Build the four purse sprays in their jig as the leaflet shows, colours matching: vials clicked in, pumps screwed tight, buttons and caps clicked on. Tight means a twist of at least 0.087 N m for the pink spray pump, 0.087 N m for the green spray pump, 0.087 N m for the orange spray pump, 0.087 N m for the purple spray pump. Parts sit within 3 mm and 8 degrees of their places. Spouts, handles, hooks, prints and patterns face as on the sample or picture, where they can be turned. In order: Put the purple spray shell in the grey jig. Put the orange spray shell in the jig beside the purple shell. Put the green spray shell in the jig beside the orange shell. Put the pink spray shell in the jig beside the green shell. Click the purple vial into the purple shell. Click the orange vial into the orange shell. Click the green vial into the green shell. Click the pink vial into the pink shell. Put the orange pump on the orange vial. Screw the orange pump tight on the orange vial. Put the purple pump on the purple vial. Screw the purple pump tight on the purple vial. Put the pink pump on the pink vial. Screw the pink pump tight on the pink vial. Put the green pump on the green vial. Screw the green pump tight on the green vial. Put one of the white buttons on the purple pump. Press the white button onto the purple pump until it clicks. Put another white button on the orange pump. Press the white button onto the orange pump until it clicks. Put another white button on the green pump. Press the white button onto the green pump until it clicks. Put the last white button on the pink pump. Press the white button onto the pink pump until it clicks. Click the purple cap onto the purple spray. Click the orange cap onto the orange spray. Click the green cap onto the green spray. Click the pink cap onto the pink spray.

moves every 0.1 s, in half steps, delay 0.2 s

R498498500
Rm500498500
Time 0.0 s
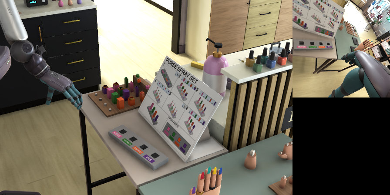C531 R425678539500600500600500495096t515488623i521606624m504606625r487607622l472604602e365552571

Ri498500500m500481499r500489501l500498501
Ri496500500m500456485r500458494l502476507
R498500498i495500500m502445462r502437467l506446496
Rm502459456r503450448l507439468
Ri498500500m502483469l505462455
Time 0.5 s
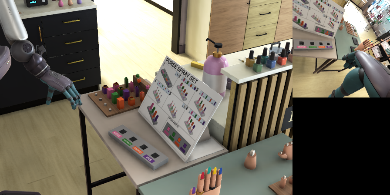C531 R425678540500600500600500495086t515488623i518605624m504572617r487576620l473589608e365552572

Rl501489465
Rm500499494l500500486
Rm500500496r500500495l501500495
Rl501501496 B502498504
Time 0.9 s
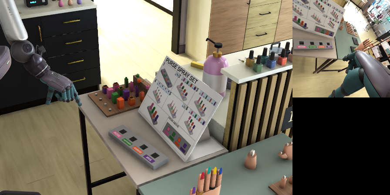C531 R425678539500600500600500495072t515488623i515605624m506544578r490540571l478538564e365552571

Rr500501497l500501497 B509493515
B518487529
B526481543
B533476554
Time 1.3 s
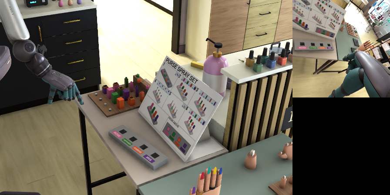C531 R428678541500600500600500498072t515488623i515605624m506544575r490540566l479539560e367552571

B538472563
B542471569
B544470572
B544470572
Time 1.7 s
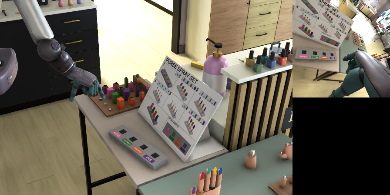C531 R449678550500600500599500516072t515488623i515605624m506544575r490540566l479539560e381552569

B542471569
B537474562
B531478553
B524483541
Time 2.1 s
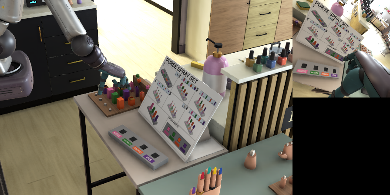C531 R472678566500600500593500536072t515488623i515605624m506544575r490540566l479539560e402552571

B517488528
B508494513
hold
hold
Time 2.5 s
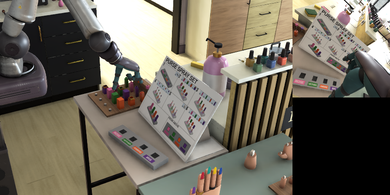C531 R482678577500600500588500547072t515488623i515606624m506544575r490540566l479539560e413552574

hold
hold
hold
hold
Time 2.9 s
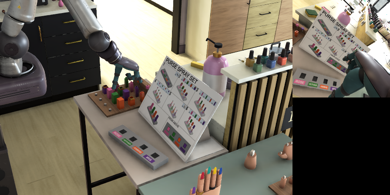C531 R481678577500600500588500547072t515488623i515606624m506544575r490540566l479539560e414552574

hold
hold
R500498502
R508496511500500498500
R522490526497500495500
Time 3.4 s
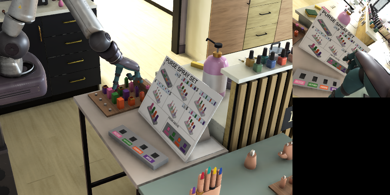C531 R482678577500600500588500547072t515488623i515606624m506544575r490540566l479539560e414552574

R536484548494500491500
R548476574494498489500
R553468604493498487500
R553458632493500485500
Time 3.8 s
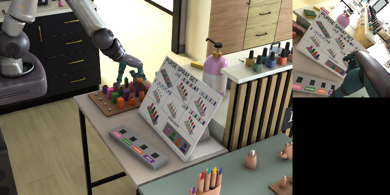C531 R486676582503600498588498547072t515488623i515606624m506544575r490540566l479539560e414552575

R547452662494500483500
R530444688497500484500
R504440711500500488500
R474438726504500491500
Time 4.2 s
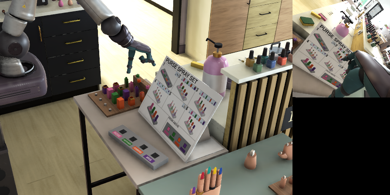C531 R496670604511599494588493547072t515488623i515606624m506544575r490540566l479539560e412552581

R441438732505498497500
R408442731507498503500e454504556
R379446720507498507500
R355452701506496511500
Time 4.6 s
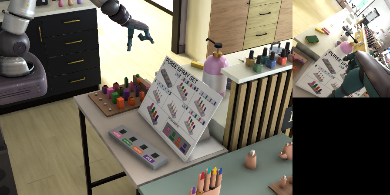C531 R491660641515599496587489547072t515488623i515606624m506544575r490540566l479539560e406553591

R342456677507494515500
R340462646505494515500e457502529
R350468616503494516500e460502526
R367476588501494514500e465502521
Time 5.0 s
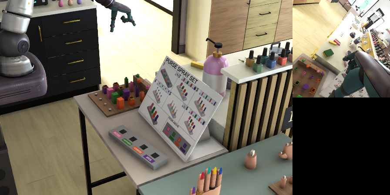C531 R468653675509600499587492549072t515488623i515606624m506544575r490540566l479539560e399553598

R396482560500494512500e476502515
R432488536500496510500
R464492515
hold
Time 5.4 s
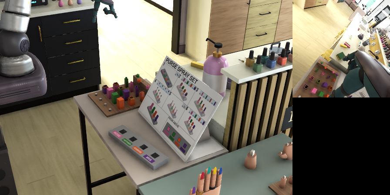C531 R447649689502600500586499551072t515488623i515606624m506544575r490540566l479539560e393554602

hold
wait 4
R499498494
R498496492
hold
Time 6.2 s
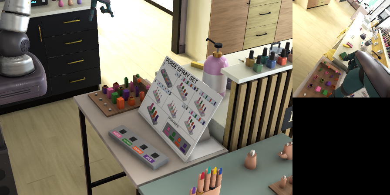C531 R444648691500600500585500552072t515488623i515606624m506544575r490540566l479539560e392554602

hold
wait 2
R500500498
R500506498e498508502
R499514496e498516502
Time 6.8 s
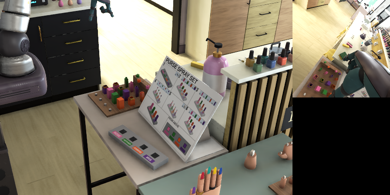C531 R444648690500600500585500552072t515488623i515606624m506544575r490540566l479539560e392553602

R497524496e498526500
R497532496e498536500
R499542496e498546500
R499550496e500552502
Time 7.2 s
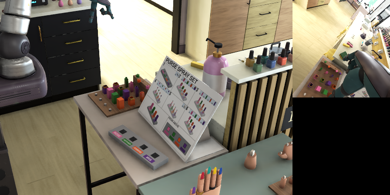C531 R444651690500600500585500552072t515488623i515606624m506544575r490540566l479539560e392555602

R500560498e501556504
R500564498e502558508
R500560498e501556506
R499554496e498554502
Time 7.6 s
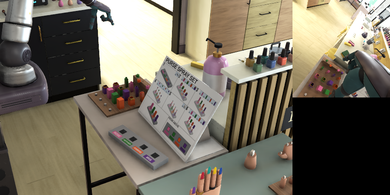C531 R444660690500600500585500552072t515488623i515606624m506544575r490540566l479539560e392563602

R499552496e500554500
R497552496e500556500
R499554496e500556500
R499554496e500556502
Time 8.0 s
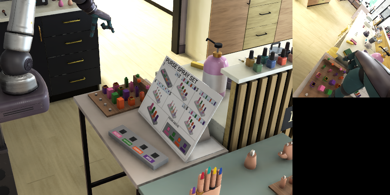C531 R444670690500600500585500552072t515488623i515606624m506544575r490540566l479539560e392572603

R499552496e500554502
R499550496e500554502
R500550498e500554500
R500552498e500556502
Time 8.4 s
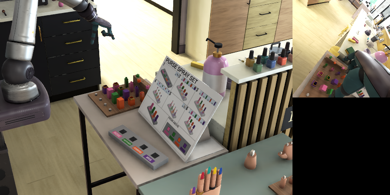C531 R444679690500600500585500552072t515488623i515606624m506544575r490540566l479539560e392582603

R500552498e500556500
R497554496e500556502
R497552496e500554500
R499552496e500554500
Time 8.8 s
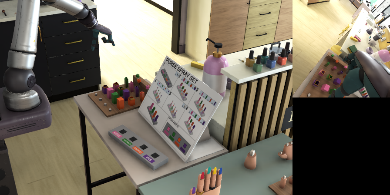C531 R444688690500600500585500552072t515488623i515606624m506544575r490540566l479539560e392591603

R500550498e500554500
R500552498e500556502
R500550498e500556500
R499552496e500556500
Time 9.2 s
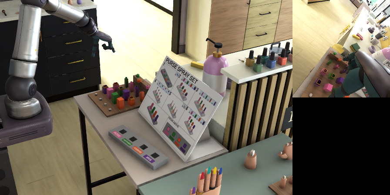C531 R444697690500600500585500552072t515488623i515606624m506544575r490540566l479539560e392599603

R499554496e498556500
R499554496e500556502
R498554498e500556502
R500554498e500556502
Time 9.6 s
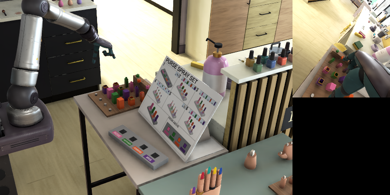C531 R444706690500600500585500552072t515488623i515606624m506544575r490540566l479539560e392609602

R500554498e500556502
R499554496e500556502
R499552496e500554500
R499552496e500554500
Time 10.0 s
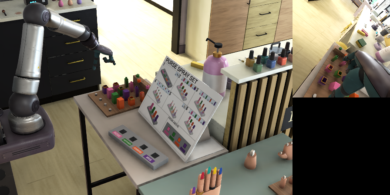C531 R444715690500600500585500552072t515488623i515606624m506544575r490540566l479539560e392618603

R500550498e500554500
R500550498e500554500
R500544498e500552498
R498536498e499548496
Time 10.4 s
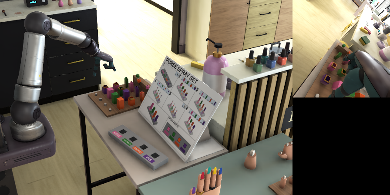C531 R444724690500600500585500552072t515488623i515606624m506544575r490540566l479539560e392627602

R498526498e499538496
R500516498e500524498
hold
hold
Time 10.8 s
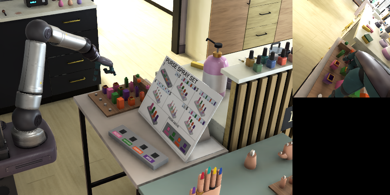C531 R444730690500600500586500552072t515488623i515606624m506544575r490540566l479539560e392635602

hold
R497512496t500503501i500497501
R497522496t500512501i500489501
R497528496i500489501
R499526496t500512500i500487500
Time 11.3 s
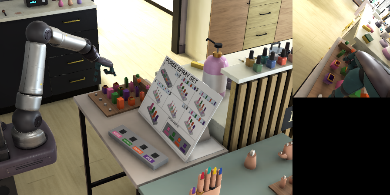C531 R444731690500600500586500552071t515488623i515605624m506544575r490540566l479539560e392636602

R499518496t500511500i500487500
Rt500513500i500487500
Rt500513500i500487500
Rt500512500i500495500
